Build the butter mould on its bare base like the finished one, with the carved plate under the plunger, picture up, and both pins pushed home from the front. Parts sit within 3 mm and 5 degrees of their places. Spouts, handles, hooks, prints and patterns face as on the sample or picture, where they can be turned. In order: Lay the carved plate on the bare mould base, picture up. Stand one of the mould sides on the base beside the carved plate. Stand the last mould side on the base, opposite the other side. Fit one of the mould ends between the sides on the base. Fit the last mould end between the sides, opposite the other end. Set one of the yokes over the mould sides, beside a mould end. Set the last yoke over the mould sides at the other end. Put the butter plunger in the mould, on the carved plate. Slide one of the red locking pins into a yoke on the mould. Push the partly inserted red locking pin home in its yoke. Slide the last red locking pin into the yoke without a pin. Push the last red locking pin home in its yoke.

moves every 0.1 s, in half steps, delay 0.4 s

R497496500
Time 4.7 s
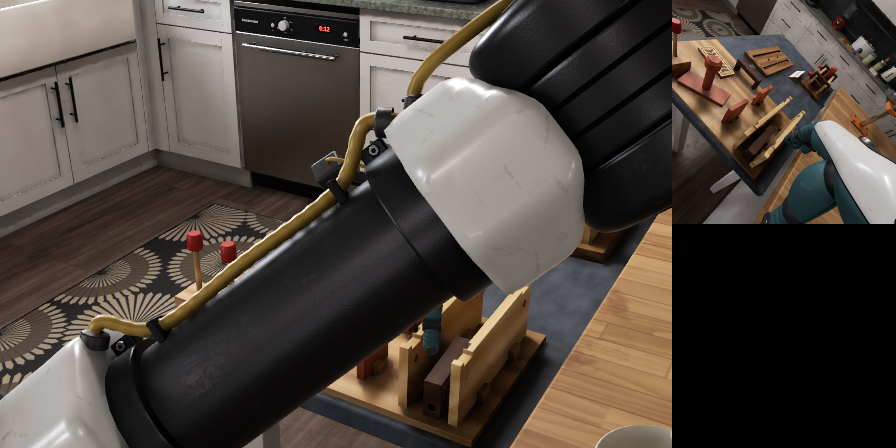C525 R526607425500600500528500596096t515488623i521606624m504606625r487607622l472604602e529521329

hold
Ri501500500r500489501l500498501
Ri502500500m501500500r500458494l502476507
Rm502500500r502436467l506446496
Rm502500500r503448447l507438468
Ri501500500r502475456l504461454
Rl502488462
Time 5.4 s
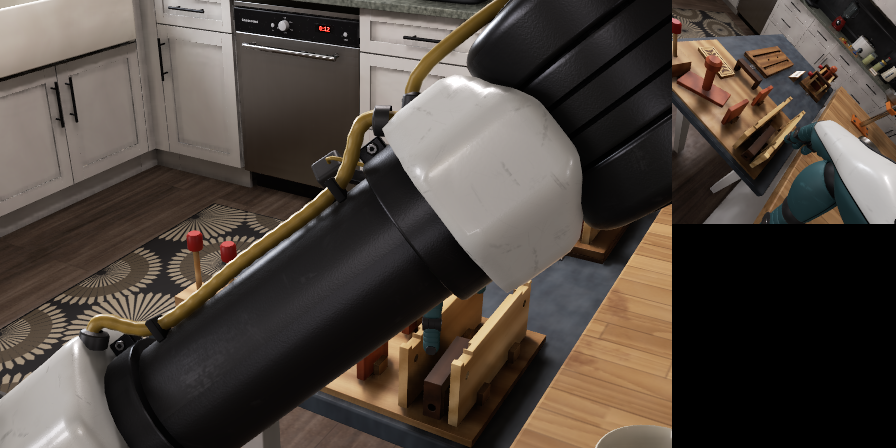C525 R526607425500600500528500596096t515488623i522605624m504606625r487600622l472603603e528520330

hold
Rr500501495l501501494
R496492499l500500498
R497482497e503490494
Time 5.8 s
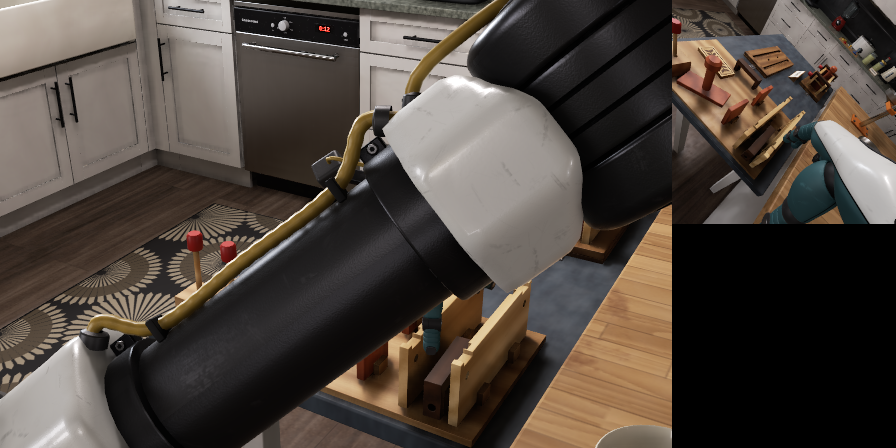C525 R526607425500600500528500596096t515488623i523605624m506606625r490539572l478538570e528520330

R497466497e501474496
R497450497501500499500e498456496
R496442499e494446497
R496440499e493444499
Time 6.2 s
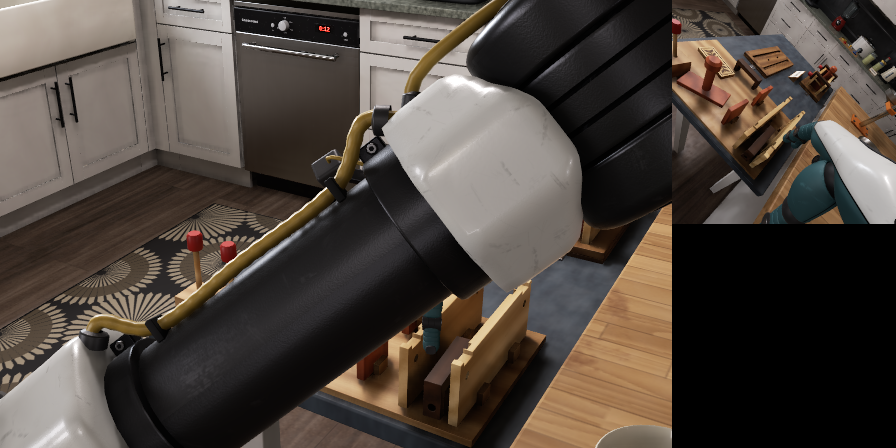C525 R526606425500600500528500596096t515488623i524605624m506606625r490540567l479539560e528520330

R497446500e496448502
R497450500e497450500
R499456501e501456501
R497452500e500454500
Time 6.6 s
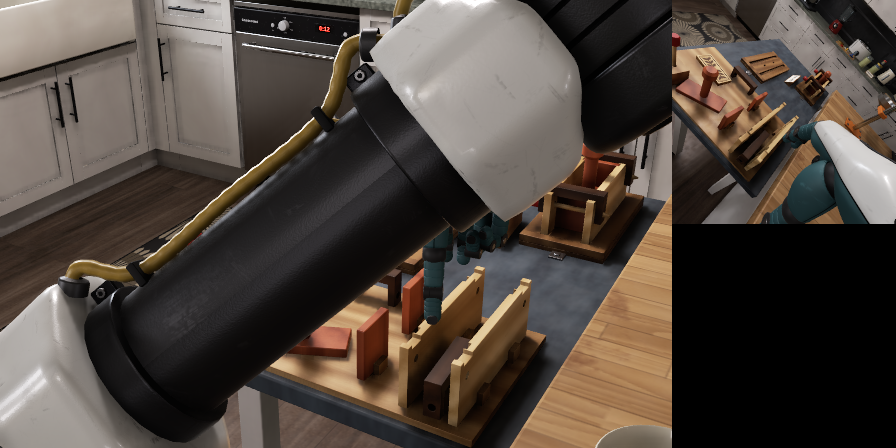C525 R526597425500600500528500596096t515488623i524605624m506606625r490540566l478539560e527512329

R497452500e501454501
R497450500e500452500
R497454500e503456500
R497456500e503458500
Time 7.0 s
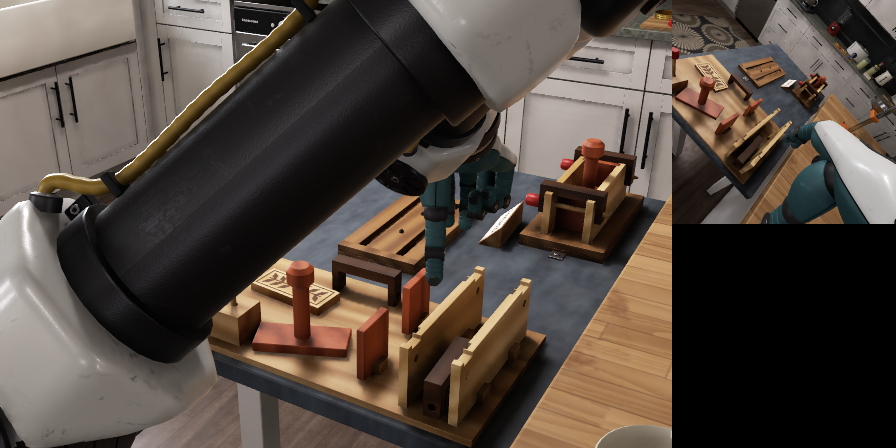C525 R526587425500600500528500596096t515488623i524605624m506606625r490540566l478539560e525501330

R497456500e503460500
R497458500e506462500
R497466500e510466501
R497480500e510482501
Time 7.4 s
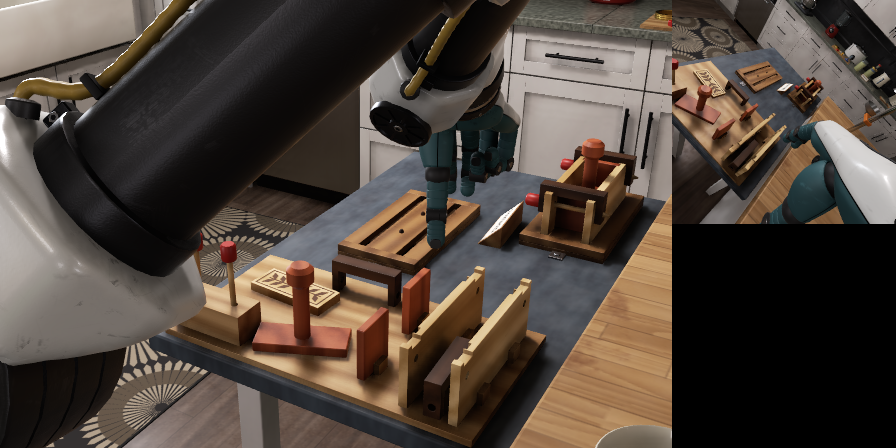C525 R526578425500600500528500596096t515488623i524605624m506606625r490540566l478539560e524491330

hold
hold
R497496500500500500500
hold
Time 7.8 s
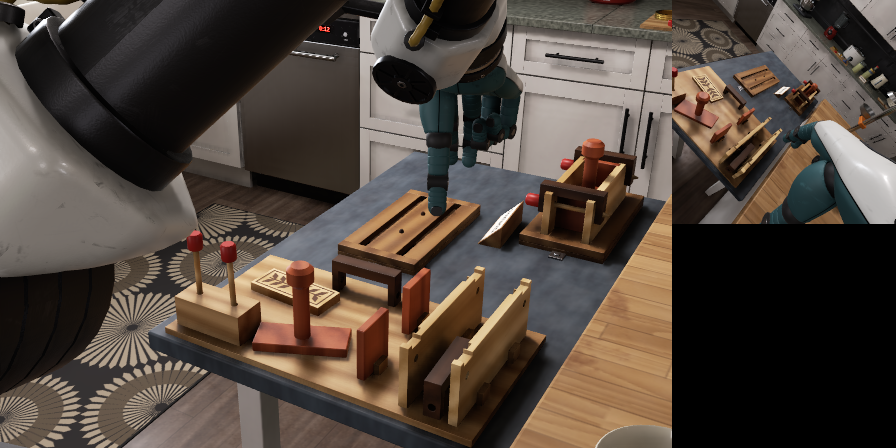C525 R526571425500600500528500596096t515488623i524605624m506606625r490540566l478539560e525483331

R496494499
hold
B503503500
B509508500
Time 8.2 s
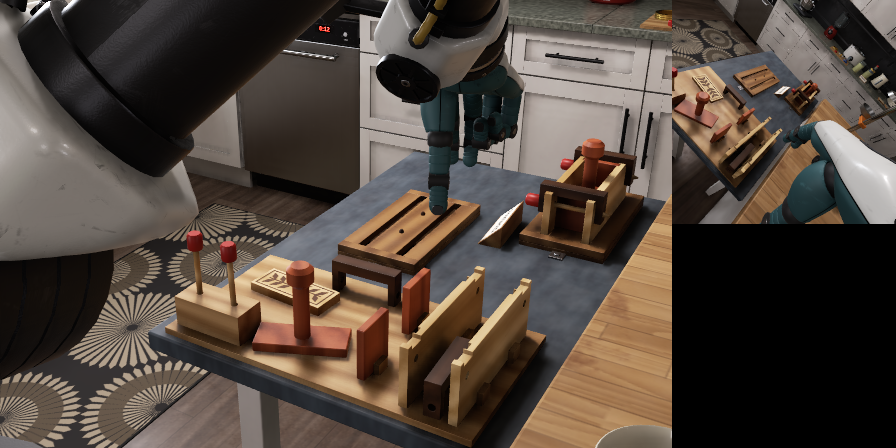C525 R526571425500600500528500596096t515488623i524605624m506606625r490540566l478539560e525482331

B515513500
B520518500
B526524500
B531529500
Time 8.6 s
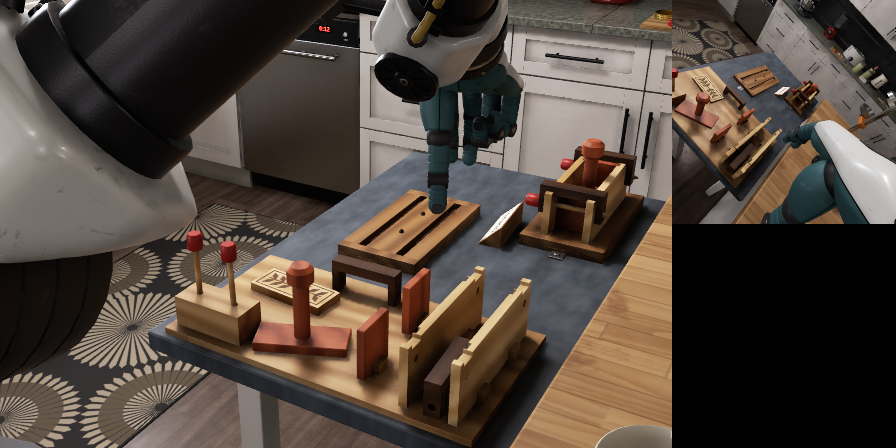C525 R526571425500600500528500596096t515488623i524605624m506606625r490540566l478539560e525482331

B535533500
B539536500
B543539500
B546542501
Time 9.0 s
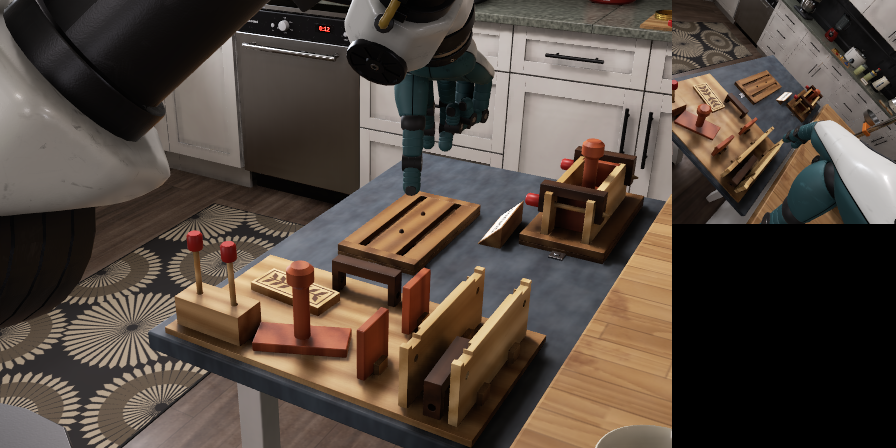C525 R520571437500600500528500596096t515488623i524605624m506606625r490540566l478539560e520482342

B548544501
B550545500
B552547500
B552548500
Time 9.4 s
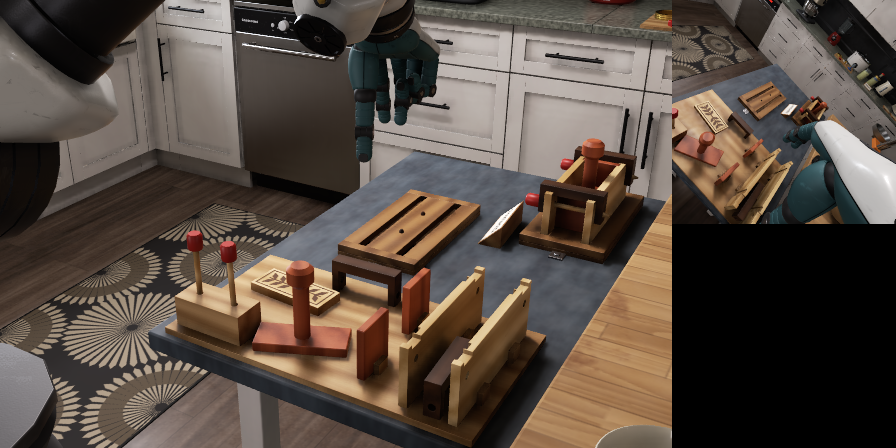C525 R510571457500600500528500596096t515488623i524605624m506606625r490540566l478539560e510482361

B551547500
B551546500
B548544501
B546543501
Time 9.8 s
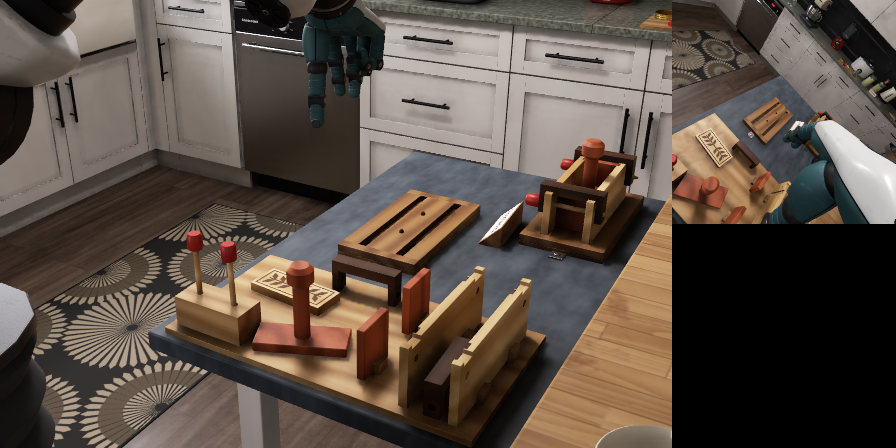C525 R497571484500600500528500596096t515488623i524605624m506606625r490540566l478539560e498482386

B543540500
B540536500
B536532500
B532529500
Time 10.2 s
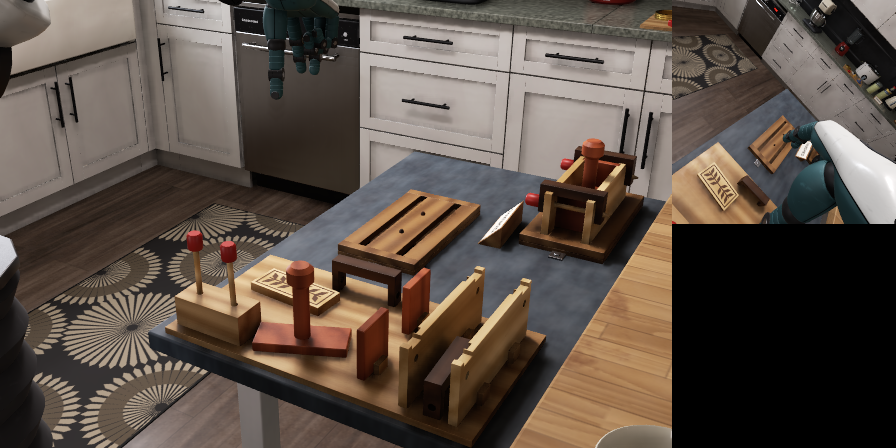C525 R484571510500600500528500596096t515488623i524605624m506606625r490540566l478539560e486482412

B527525500
B521520500
B515514500
B510508500
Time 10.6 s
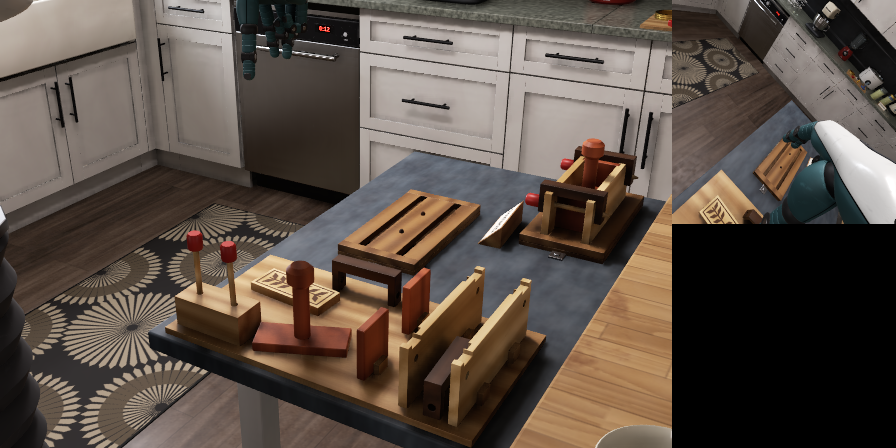C525 R475571530500600500528500596096t515488623i524605624m506606625r490540566l478539560e476482433

B504503500
B503503495
B508506487
B516511478
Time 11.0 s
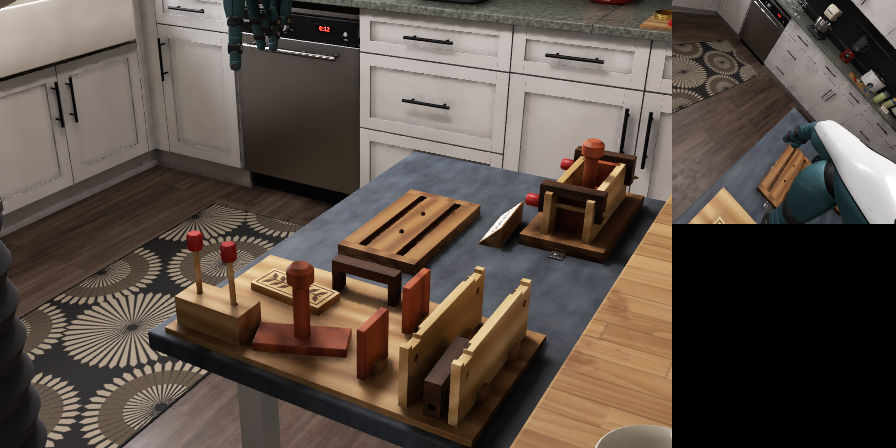C525 R469571540500600500528500596096t515488623i524605624m506606625r490540566l478539560e470483444

B523515470
B529520461
B534523453
B540526446
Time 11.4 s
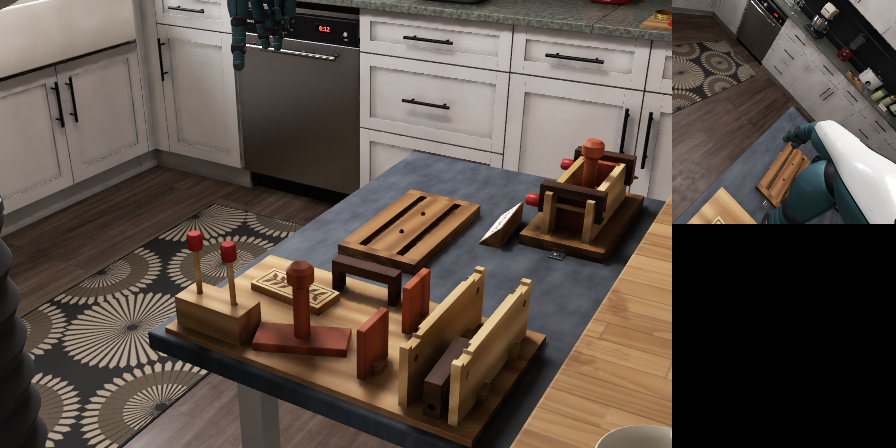C525 R471571539500600501531499595096t515488623i524605624m506606625r490540566l478539560e469482445

B544528441
B547530436
B549530433
B552532429
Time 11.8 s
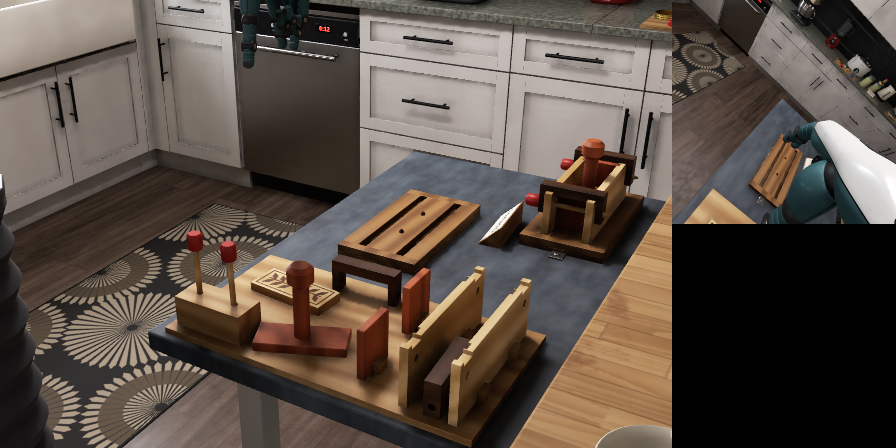C525 R477571541500600500542500591096t515488623i524605624m506606625r490540566l478539560e463481449

B553533429
B551532431
B550531432
B549531434
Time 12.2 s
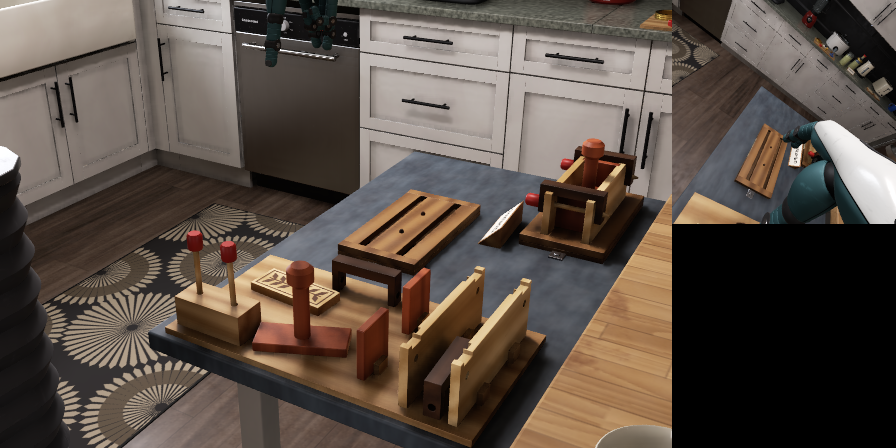C525 R487571540500600500558500581096t515488623i524605624m506606625r490540566l478539560e457482451

B546529438
B541526443
B536523449
B532521456
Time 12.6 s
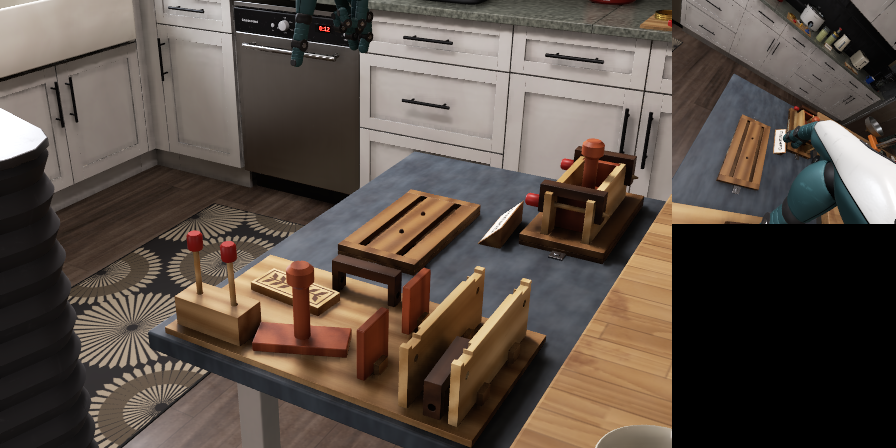C525 R498571538500600500574500568096t515488623i524605624m506606625r490540566l478539560e450482457

B527518464
B519513474
B513509482
B506505491
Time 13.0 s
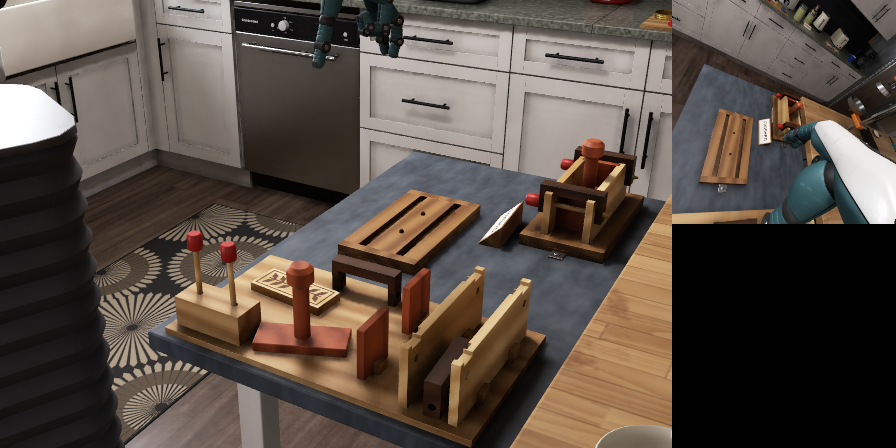C525 R507571535500600500584500555096t515488623i524605624m506606625r490540566l478539560e445483462

hold
hold
hold
hold
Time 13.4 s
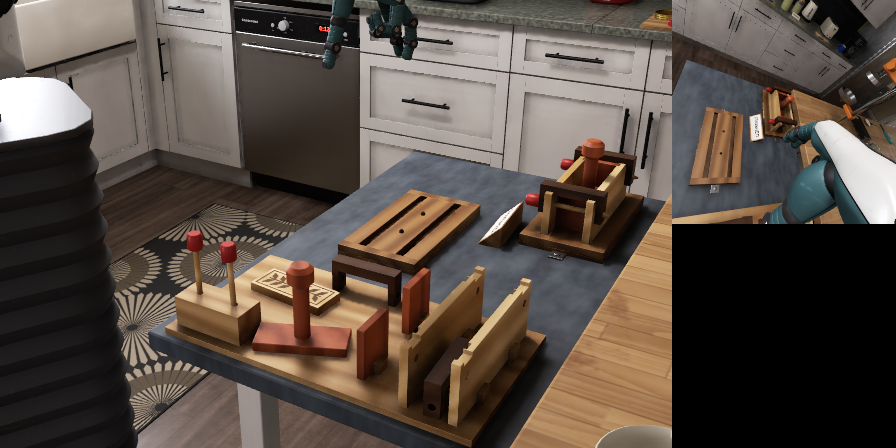C525 R510571533500600500587500549096t515488623i524605624m506606625r490540566l478539560e443483465

hold
R499500504501500501500t500508501i500489501m500492500
R499504499504500501500t500512501i500485501m500488500
R498518487513498504500t500512501m500488500
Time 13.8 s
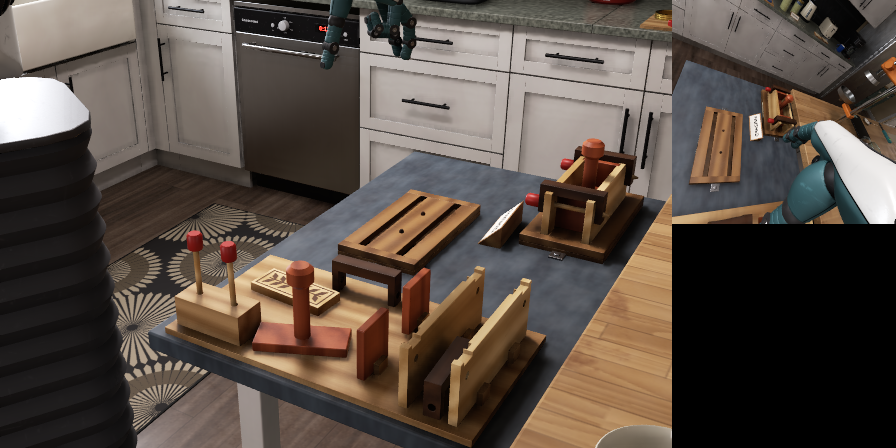C525 R509571532500600500587500549096t515488623i524605624m506606625r490540566l478539560e443482465

R499532477521498506500t500505500i500496500m500495500
R498552470533498509500t500505500i500499500m500495500
R493566469538498509500t500505500i500498500m500498500r500500499
R488578475540498507500t500512501i500494500m500495500r500500497l501500498
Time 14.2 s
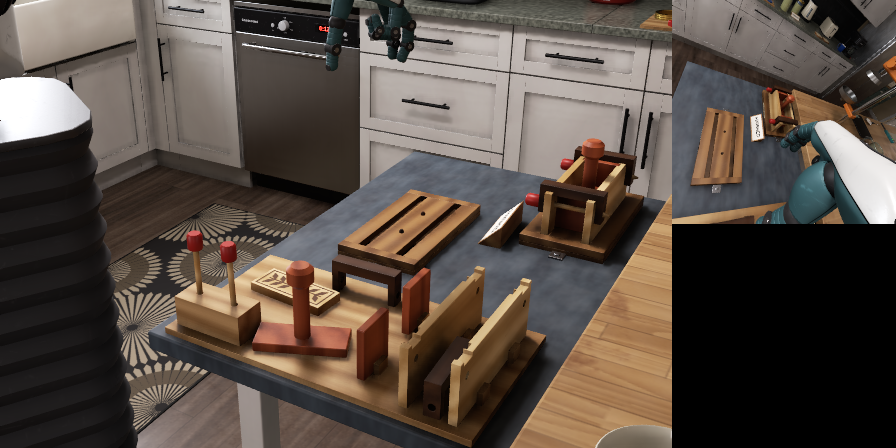C525 R510572533499600502587500549083t515497624i524593626m506597625r490540566l478539560e443483465

R484582482538500506500t500504500i500498500m500498500r500500499l501500500
R477586492535502503500t500498500i500501500r500500501
R472588498534502502500i500503500l500500501e446688461
R469586504527502501500e436686481
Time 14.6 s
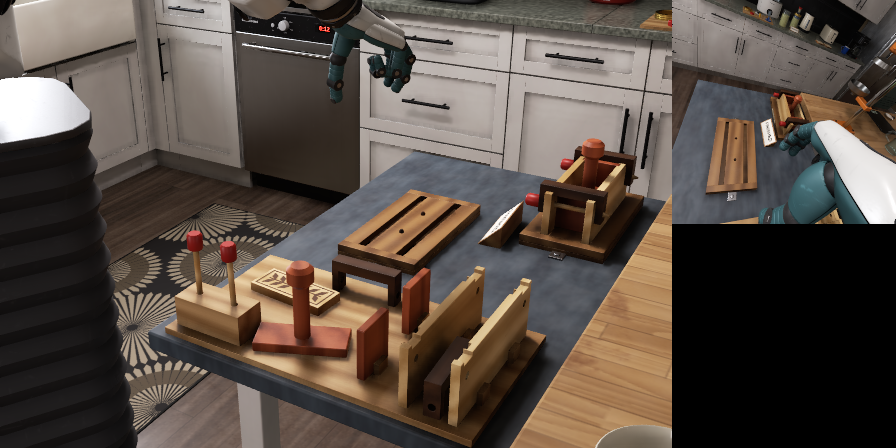C525 R509583527493597524587494550072t515504624i524590625m506592625r490540566l478539560e444505446

R469580510521502498500
R468578514517502497500
R460586517510498495500
R451598520501496493500
